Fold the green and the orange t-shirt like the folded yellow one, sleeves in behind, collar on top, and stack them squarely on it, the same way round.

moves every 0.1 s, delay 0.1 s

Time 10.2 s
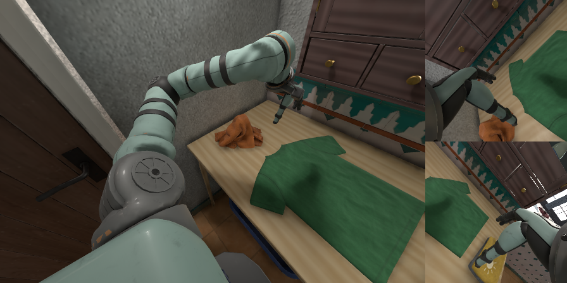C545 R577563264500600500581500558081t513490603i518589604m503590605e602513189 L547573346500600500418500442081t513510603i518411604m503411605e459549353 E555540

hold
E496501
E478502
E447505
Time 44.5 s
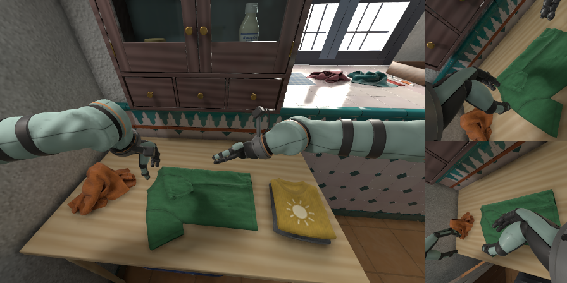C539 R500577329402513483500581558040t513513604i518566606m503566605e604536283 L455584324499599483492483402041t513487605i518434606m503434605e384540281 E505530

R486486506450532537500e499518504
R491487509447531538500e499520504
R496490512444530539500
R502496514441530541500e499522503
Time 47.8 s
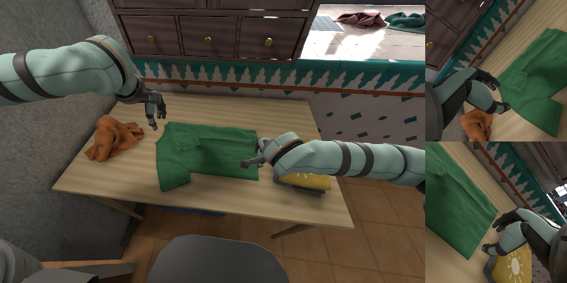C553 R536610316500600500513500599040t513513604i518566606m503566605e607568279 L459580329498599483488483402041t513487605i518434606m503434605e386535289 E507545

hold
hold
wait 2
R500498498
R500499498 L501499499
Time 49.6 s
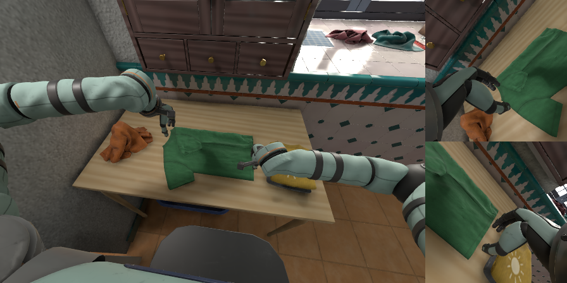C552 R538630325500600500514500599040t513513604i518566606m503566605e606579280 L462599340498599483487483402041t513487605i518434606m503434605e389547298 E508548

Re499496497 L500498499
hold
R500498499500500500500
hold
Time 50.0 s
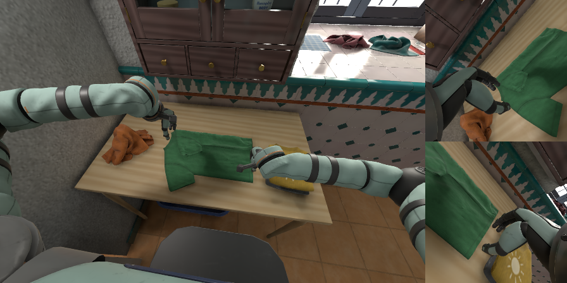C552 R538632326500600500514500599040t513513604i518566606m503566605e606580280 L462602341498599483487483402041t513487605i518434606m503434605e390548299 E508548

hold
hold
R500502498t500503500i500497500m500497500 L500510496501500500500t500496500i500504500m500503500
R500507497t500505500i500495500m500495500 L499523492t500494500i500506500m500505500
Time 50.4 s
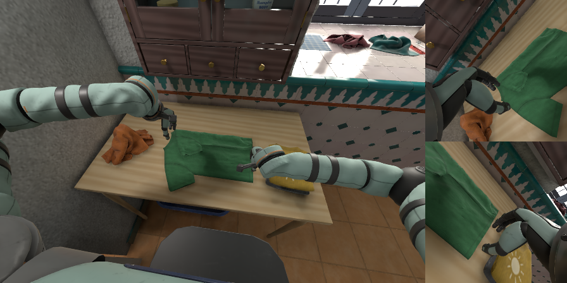C552 R538632326500600500514500599040t513513604i518566606m503566605e606580280 L462602341498599483487483402041t513487605i518434606m503434605e390548299 E508548

R500510497i500495500m500495500 L498530489502500500500i500506500m500505500
R500511497t500504500i500494500m500495500 L498533488t500495500i500506500m500505500
R500513496t500504500i500495500m500495500 L498536485502500499500t500495500m500505500
R500513497 L497538483503500499500t500496499i500504499m500502499
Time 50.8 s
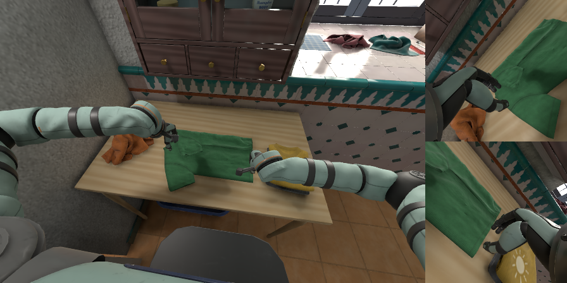C552 R538637326500600500514500599031t513517604i518560606m503561605e606582279 L461614337498599485487485402029t513482605i518441606m503439605e389555297 E508548

R500514497t499504500 L497539481503500500500t500488497i499509498m500504499
R500514497t500505499i500495499m500498499 L497538479503500500500t500498500i500502500m500501500
R500514497t500501500i500499500m500499500 L497536478504500499500t500494499i500504499m500503500
R501514497t500503500i500498500m500499500 L498535476505500499500t500505502i500496501m500500501
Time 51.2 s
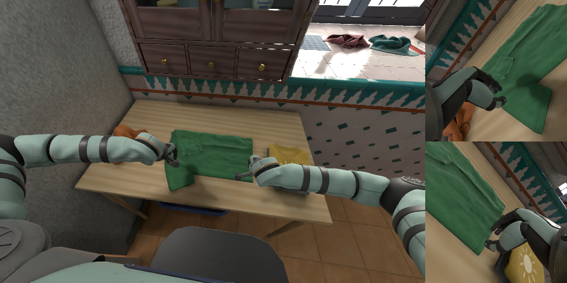C552 R538643325500600500514500599022t513522604i518556605m504557605e605586277 L460632329498599489487489401015t513473603i517448605m503443605e387566293 E508548

R500513497t500499500i500502500m500500501 L497532475505500500500
R500512498 L497529475505500500500t500504501
R500511498t500499500e498502500 L497525477505500499500
R500509498 L498520480504500499500
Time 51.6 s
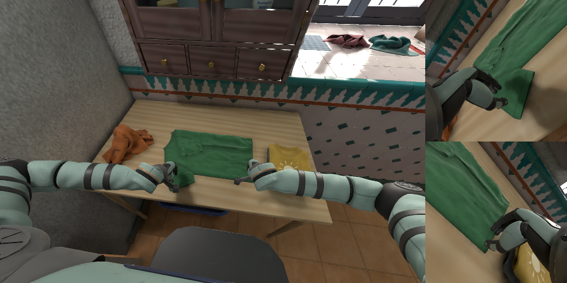C552 R538651324500600500514500599021t513522604i518556605m504556606e604590276 L458648318499600497487497401021t513478605i517444605m503443606e385578286 E508548

R500504499 L499511488
hold
L500499499
hold
hold
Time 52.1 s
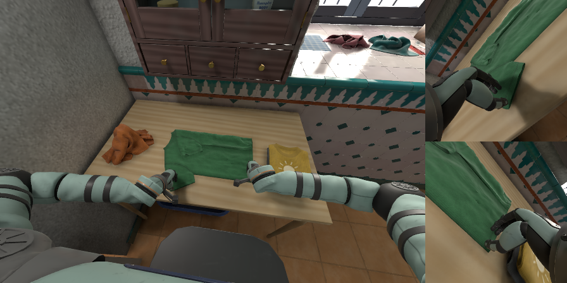C552 R538653324500600500514500599022t513522604i518556605m504556606e603590276 L458653314500600500487500401021t513478605i517444606m503443606e385583282 E508548

R501501499 L500501499
R501503499 L499503499
R500504499 L499504499e501500502
R500504499 L498504499
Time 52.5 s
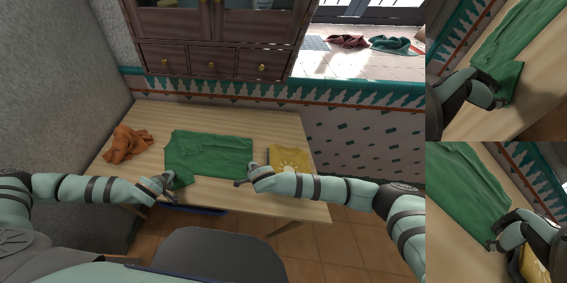C552 R538654324500600500514500599022t513522604i518556605m504556606e603590275 L457654314500600500487500401021t513478605i517444606m503443606e385583281 E508548

R500504500 L498504499
R500504499 L499504499
L500502498
hold
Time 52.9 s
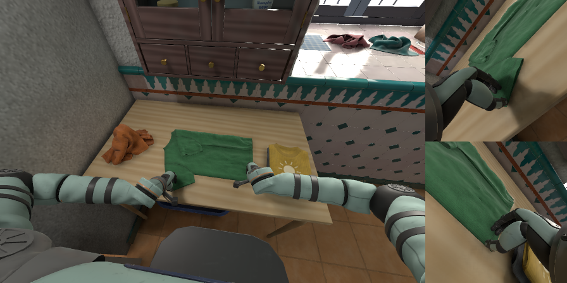C552 R538656324500600500514500599022t513522604i518556605m504556606e602592275 L457656314500600500487500401021t513478605i517444605m503444605e385584281 E508548

L500500499
Rm500501499 Lt499501500
R500500500t500502500i500498500m500497499 Lt499496500i500503500m500503500
R501500501t500504500i500496500m500495500 L500500500t500494500i500506500m500506500
R501500501m500496500 L500500502
R501500502t500504500i500496500m500496500 L501500502t500494500i500506500m500506500
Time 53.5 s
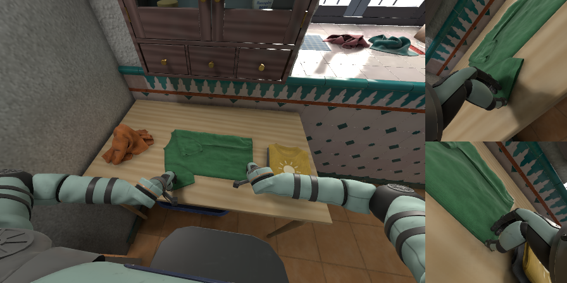C552 R538656324500600500514500599018t513523604i518555605m504554605e602592275 L457656314500600500487500401017t513475605i517446606m503446606e385584282 E508548

R500500502t500503500i500496500m500496500 L501501502t500495500i500506500m500506500
R500500502t500503500i500496500 L500500502t500495500i500506500m500506500
R500500502t500504500i500496500m500496500 L500500502t500494500i500507500m500506500
R500500502i500496500m500496500 L501501502t500494500i500507499m500506500
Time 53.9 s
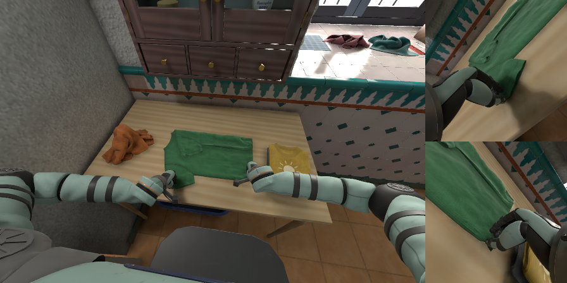C552 R538657326500600500514500599011t513527604i518551605m504550605e602591276 L457656316500600500487500401006t513471605i517452606m503452606e385584282 E508548

R501500502t500504500i500496500 L501501502t500493499i500507498m500506499
Rt499505500i500496500m500496500 Lt500492499m500506499
R500500500i500496501m500496501 L500501500t501490497i500504498m501503498
Rt499505500i500496500 Lt502478491i499511495m501506496
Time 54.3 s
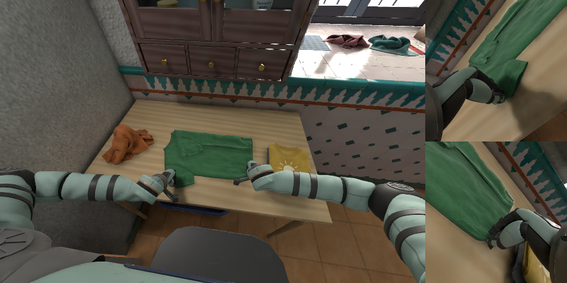C552 R538657327500600500514500599003t513530605i518546605m504545605e602591276 L457656317500600500487500401000t513467606i518459605m503458606e386584283 E508548

Rt500507499i500495499m500495500 Lt504468483i497519490m501510494
Rt500508499i500495498m500494499 Lt504466481i498521489m501512494
Rt500510497i499495498m500497498
Rt502523491i498487494m501493496 Lm499513493
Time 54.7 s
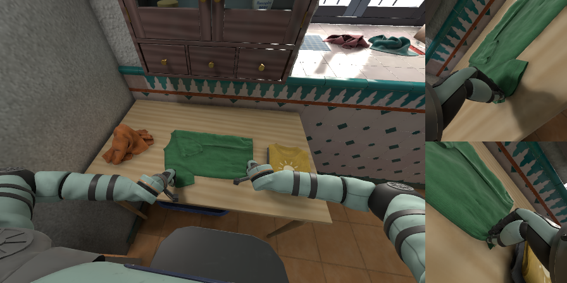C552 R538656327500600500514500599000t513531606i518543606m503542606e602591276 L457656317500600500487500401000t514465605i517460605m506457606e386583283 E508548

Rt504533483i497479490m501490494
Rt505535481i497477488m501488493 Lt505466481
hold
hold
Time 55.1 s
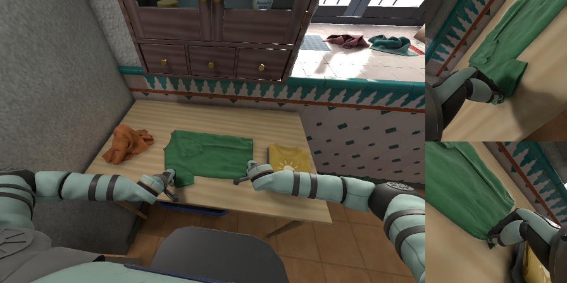C552 R538656327500600500514500599000t511532605i518542605m504541605e602591276 L457656317500600500487500401000t511464605i517462604m502458606e386584283 E508548

hold
R501498500499500500500t506534481 L500495501499500500500
R501495502498500500500 L501490503498500500500
R501493503498500500500 L502486506498500501500
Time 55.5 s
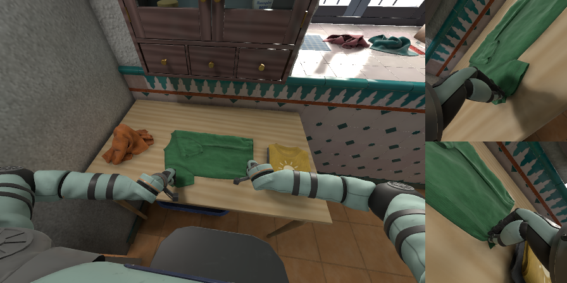C552 R538656327500600499514501599000t511533605i518541605m503541605e602591276 L457655317500600499487499401000t510460604i517463604m502458606e386583283 E508548

R501492503497500501500 L502484508498500501500t507472484
R501491503497500501500 L502482509497500500500
R501491504497500500500 L502482510497500500500
R501491505497500500500 L502483511497500501500e503485513
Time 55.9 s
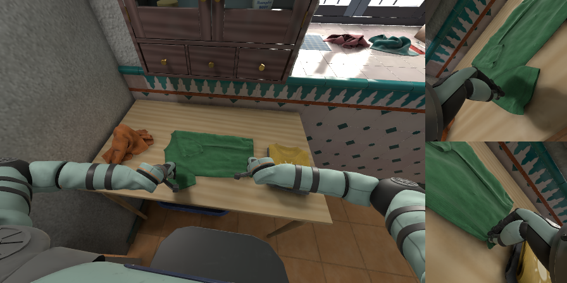C552 R538653328499600495514505599000t511533605i518540605m503541605e602589278 L458649321499600495487495401000t511458603i517463604m503460605e386579286 E508548

R501492506497500501500 L503483513496500501500t502505502i500495502m501499500
R502493507496500501500 L503483516496500500500
R502493507496500500500 L503483517497500500500
R501493507497500500500 L503484519497500501500t502501500i500501500m500501499
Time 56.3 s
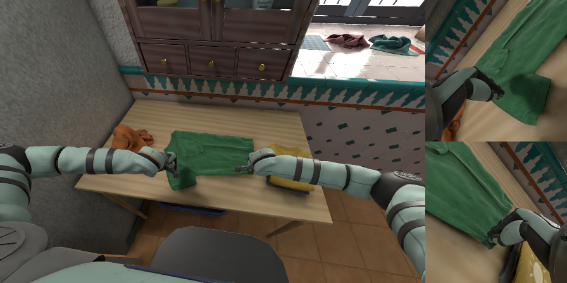C552 R539650331499599489514511598000t511533605i518540605m503541605e602586280 L459642327499599489487489401000t511459604i518459605m503458606e387572291 E508548

R501493507497500501500e498490507 L503485520496500501500i500501500m500501500
R502494508497500501500 L504486521497500500500t501503500i501500500m499500500
R502494508497500500500 L504487521497500500500t501504500i501498500
R501495507497500500500 L503488520497500501500t500505500i501497501m500499500
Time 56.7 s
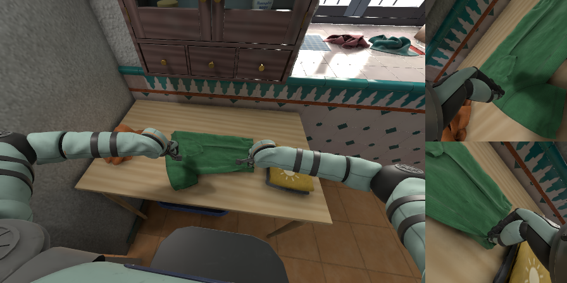C552 R539648335498599484514516598000t511534605i518540605m503541605e601582283 L460636336498599484487484402000t511460603i518460605m503458606e390568296 E508548

R501495507497500501500 L503489520498500501500t500504500i501497501
R501496507497500501500 L503491519498500500500t500502500i501498501m500499500
R501497506 L503492516498500500500t500501500i501499500
R501497503 L502494509t500501500
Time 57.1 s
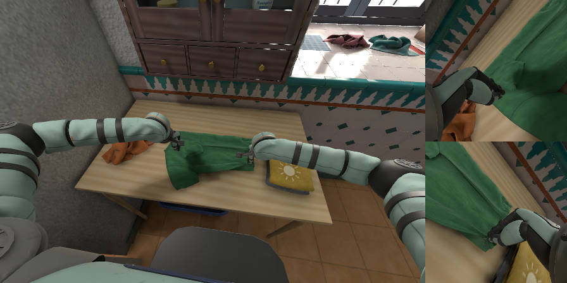C552 R540647338497598480513520597000t511534605i518540605m503541605e599580285 L461632345498598480487480403000t511461602i519460605m503458605e393565300 E508548

hold
Lt500501500
hold
Lt499501500i501498501
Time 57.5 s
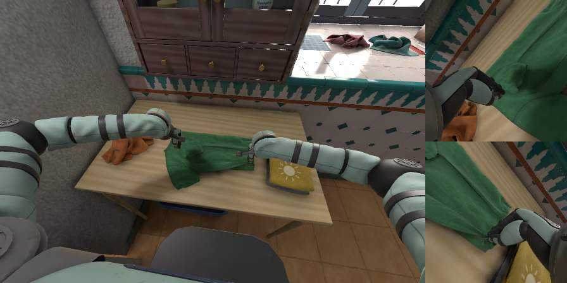C552 R540647339497598480513520597000t511534605i518540605m503541605e599580285 L462632347497598480487479403000t511460602i519460604m502458605e394565301 E508548

hold
Lm499499501
R500499499 L501500496t499504501i501498501m499497501
L501502490501500500500t499513502i501491502m499489502
L502504484502500500500t499523502i501481502m499482503
L502505481503500500500t500523501i500480501m500483500
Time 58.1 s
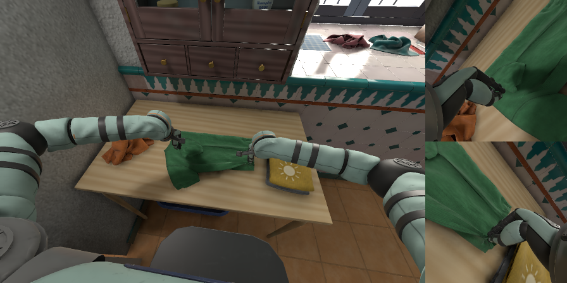C552 R540647339497598480513520597000t511534605i518540605m503541605e599580285 L462632345497598480487480403000t510464602i521456606m501455606e394565300 E508548

L502507480503500500500i499483499m501487499
L502508480503500499500t501508500i499489499
L502509479503500499500i498496498m501496499
L502510478503500500500t501501501
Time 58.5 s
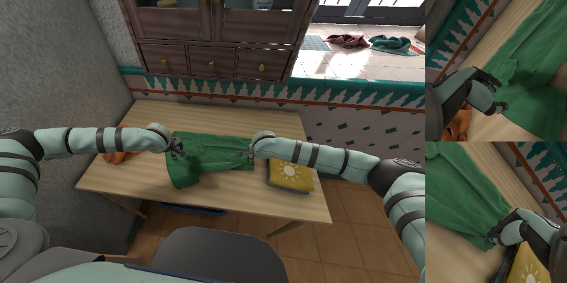C552 R540647339497598480513520597000t511534605i518540605m503541605e599580285 L463636337498599485487485402036t510485603i520437607m502437606e392568298 E508548

L501511478503500500500t501500501
L501512479504500500500m501500500
L500513478504500499500t501499500i499500500
L500514476505500499500t501499500m501501499e497513490
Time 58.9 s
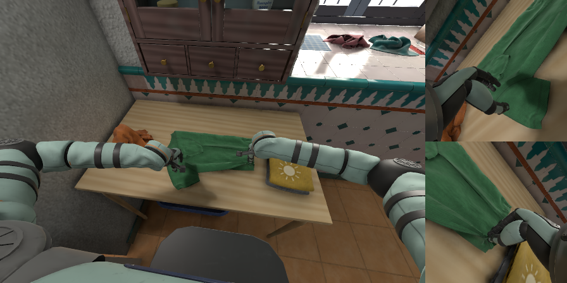C552 R540647339497598480513520597000t511534605i518540605m503541605e599580285 L463641328498599490487490401038t511486604i519436606m503435606e390574294 E508548

L500514477505500499500t501499500
L500514481505500500500
L499515488504500500500
L500516494503500500500
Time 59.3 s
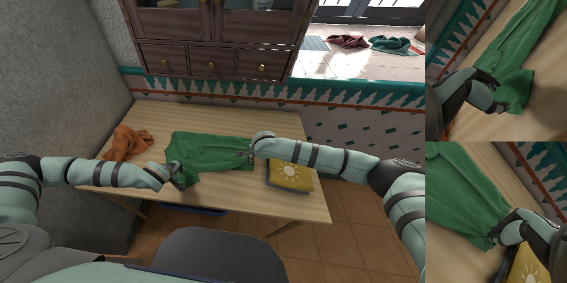C552 R540647339497598480513520597000t511534605i518540605m503541605e599580285 L463648320499600497487497401037t512485604i518436606m504437605e389580289 E508548

L500516498
L500515499
L501511499
L500504499
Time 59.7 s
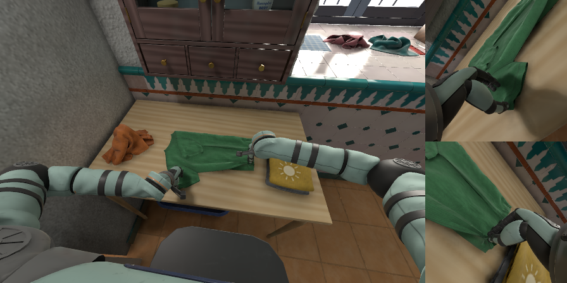C552 R540647339497598480513520597000t511534605i518540605m503541605e599580285 L463656319500600500487500401036t512485604i518436606m504437605e390585287 E508548

Li500500499
hold
L500500499
L500500499501500500500t500495500i500505500m500504500
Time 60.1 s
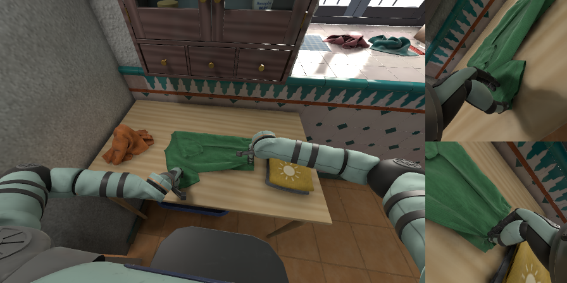C552 R540647339497598480513520597000t511534605i518540605m503541605e599580285 L463657319500600500487500401036t512485604i518436605m504436605e390586286 E508548

L500500500502500499500i500504500
L500500501502500499500i500504500
L500501502t501495500i500504500m500504500
L500501502i500504500m500504500
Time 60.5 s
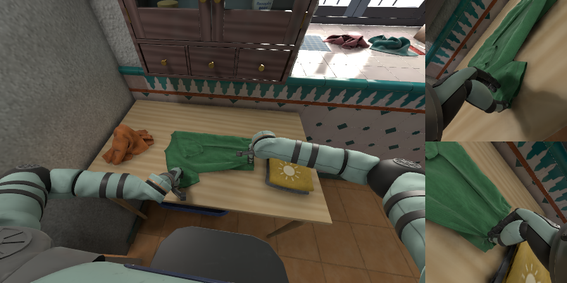C552 R540647339497598480513520597000t511534605i518540605m503541605e599580286 L463657319501600502487502401030t512483604i518440605m504440605e390586286 E508548

L500501503t501495500i500504500m500504500
L500501503i500504500m500504500
L500501503t500495500i500504500m500504500
L500501502t500495500i500504501m500504501
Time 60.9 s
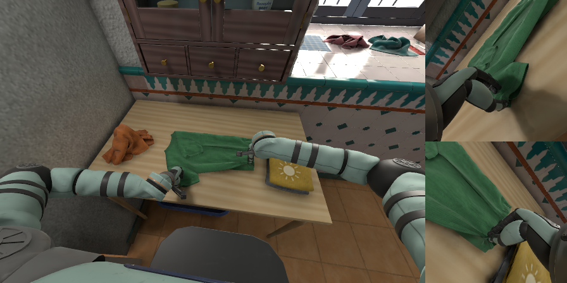C552 R540647339497598480513520597000t511534605i518540605m503541605e599580286 L463657320501600502487502401023t512481605i518445605m504445605e390586287 E508548

L500501502t500494500i500504501m500504501
L500501503t501494500i500505500m500504500
L500501503t501494500i500507500m500506500
Lt501494500i500507500m500505500
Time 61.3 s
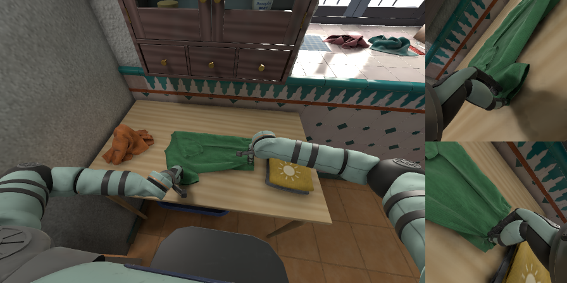C552 R540647339497598480513520597000t511534605i518540605m503541605e599580286 L463657322501600502487502401014t512476605i518450606m504450605e391586287 E508548

Lt500493500i500507500m500505500
Lt500493500i500508499m500506500
Lt500493500i500507498m500506500
Lt500492499m500506499
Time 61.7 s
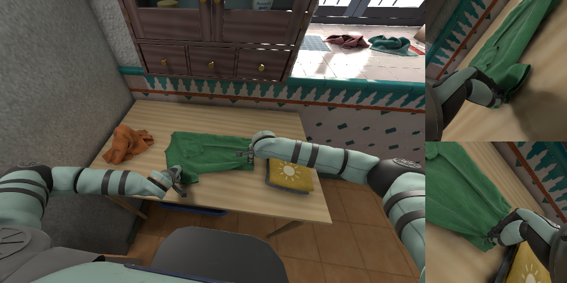C552 R540647339497598480513520597000t511534605i518540605m503541605e599580286 L463657322501600502487502401002t512471605i518458605m504456606e391586287 E508548

Lt500495499i500501500m500502499
L500502500t501482494i498509496m500506497
Lt503470487i497517492m501510495
Lt505463481i497522488m501513493
hold
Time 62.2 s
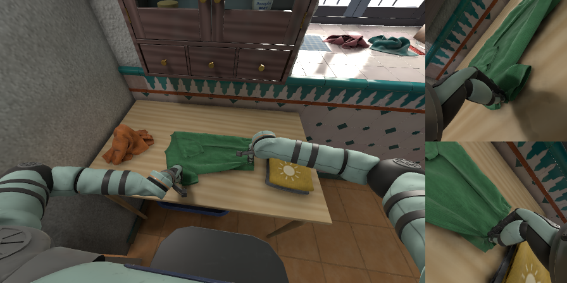C552 R540647339497598480513520597000t511534605i518540605m503541605e599580286 L463657322501600502487502401000t512470606i517460605m504459606e391586287 E508548

hold
hold
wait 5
L499495502499500501500
L499488504497500501500e500489509
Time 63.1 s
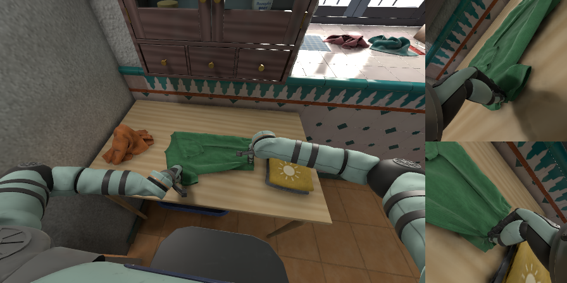C552 R540647339497598480513520597000t511534605i518540605m503541605e599580286 L463657322501600502487502401000t512469606i518460605m504459606e391586287 E508548

L500483507496500500500
L500480508495500501500
L500479510495500501500
L500479513495500501500
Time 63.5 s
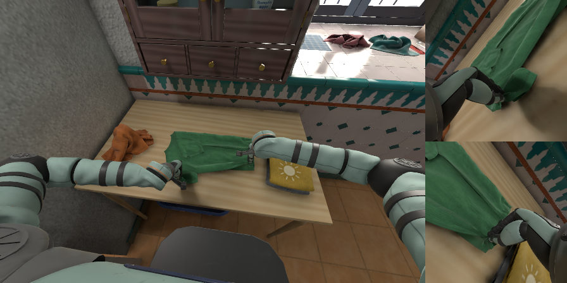C552 R540647339497598480513520597000t511534605i518540605m503541605e599580285 L463650324499600496487496401000t512469606i518460605m504459606e391580291 E508548

L501480516495500501500
L501482518495500501500
L501483520495500501500
L502484522496500500500
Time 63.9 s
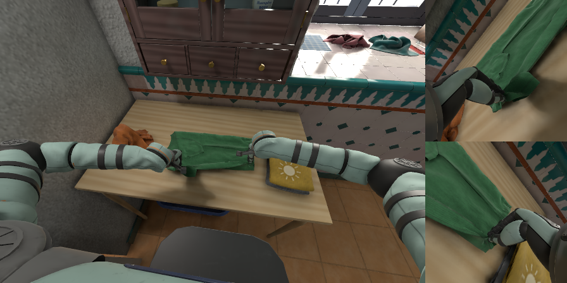C552 R540647339497598480513520597000t511534605i518540605m503541605e599580285 L463643331498599489487488402000t512469606i518460605m504459606e392573295 E508548

L503485523496500500500
L502487523496500501500e510488513
L502489521497500500500e509489511
L502491519498500500500
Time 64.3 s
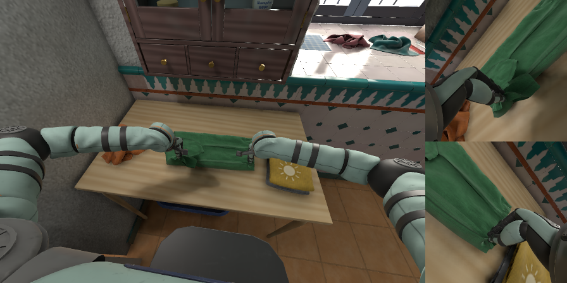C552 R540647339497598480513520597000t511534605i518540605m503541605e599580285 L464637341497598482487482403000t512469606i518460605m504459606e395568300 E508548

L502494511
hold
hold
L500498498500500500500
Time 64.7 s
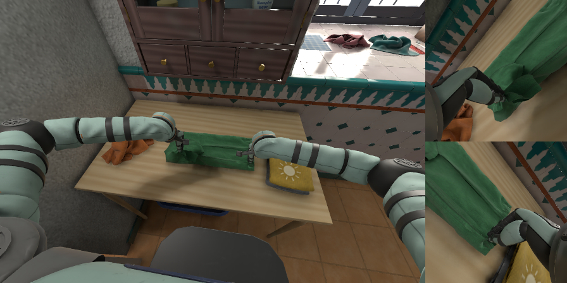C552 R540647339497598480513520597000t511534605i518540605m503541605e599580285 L464635346497598480487479403000t512469606i518460605m504459606e397566302 E508548

L500498499
hold
L500499499
R500499500499500500500 L500499500
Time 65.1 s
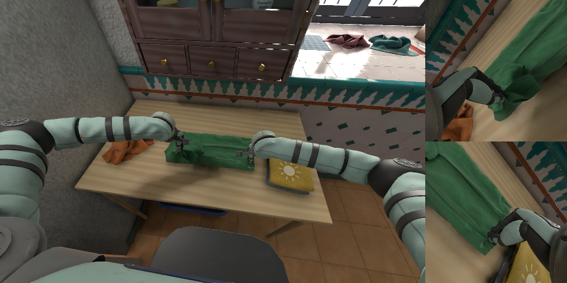C552 R540647339497598480513520597000t511534605i518540605m503541605e599580285 L464635347497598480487479403000t512469606i518460605m504459606e397566303 E508548

R501499502498500500500 L501499506499500500500
R501498505498500500500 L501500513497500501500
R501499508497500501500 L502501517497500501500
R502500509496500501500 L502502519497500500500
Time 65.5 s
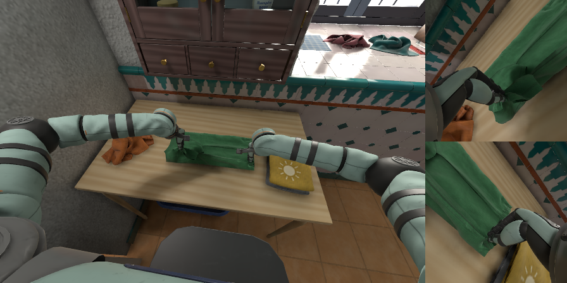C552 R540647341497597477513523596000t511534605i518540605m503541605e598580286 L465635351497597477487476404000t512469606i518460605m504459606e399566304 E508548

R502500508496500500500 L502503520496500500500
R501499508496500500500 L503503521496500501500
R501499507496500501500 L503504520496500501500
R502501506496500501500 L502506520496500501500
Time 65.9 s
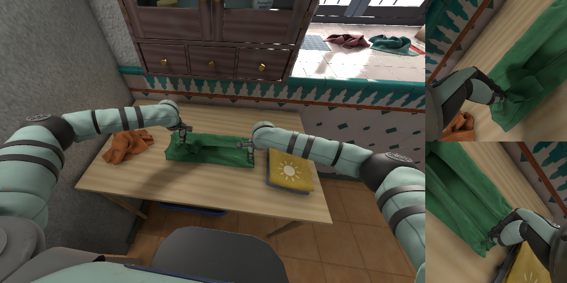C552 R540647344496595470513530595000t511534604i518540605m503541605e595579288 L466637360496595470487470405000t512469606i518460605m504459606e405567308 E508548

R502502504496500501500 L502507519496500501500
R501502503496500501500t506532482 L503509518497500500500
R501503503497500500500 L503510516497500500500
R500504503497500500500 L502511515497500501500
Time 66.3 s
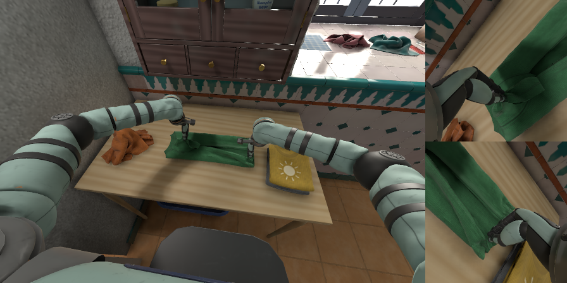C552 R541649346495593464512536592000t511534604i518540605m503541605e593579289 L466641368495593464487464408000t512469606i518460605m504459606e413570311 E508548

R500504502497500500500 L502512513497500501500
R501504501497500500500 L502512511498500501500
R501504500497500501500 L502511509498500500500
R500503499498500501500 L501510507498500500500
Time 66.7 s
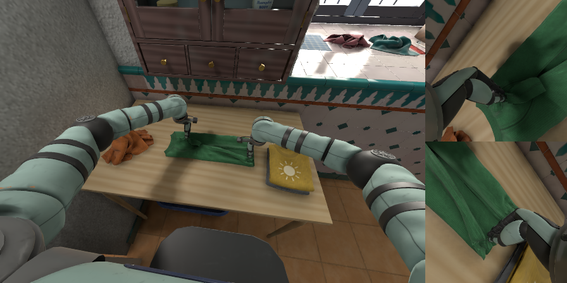C552 R541651348495591460512540591000t511535604i518540605m503541605e589580290 L467647374495591459488459410000t512469606i518460605m504459606e423574313 E508548

R500501499499500500500 L500505503
L500500500
hold
hold
hold
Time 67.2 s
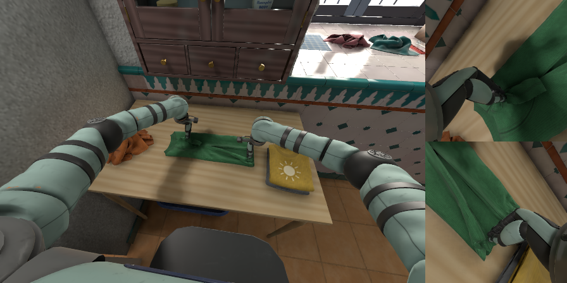C552 R541652348494591458512542590000t511535604i518540605m503541605e588580291 L467650376495591458488458410000t512469606i518460605m504459606e428576314 E508548

hold
Rt506532483i497481489m501489494 Lt505465481
Rt504520490i498491495m501497497 L500498499501500500500t504476489i499510495m500504497
R500498498501500500500t502497499i500510501m500511500 L500498498t501499497i500490501m499486500
Rt502479500i500523500m500521500 L500498497501500500500t501516499i501475501m500475501
R500498498501500500500t503476501i502522501 L500497497502500500500t503520499i502475500m500479499
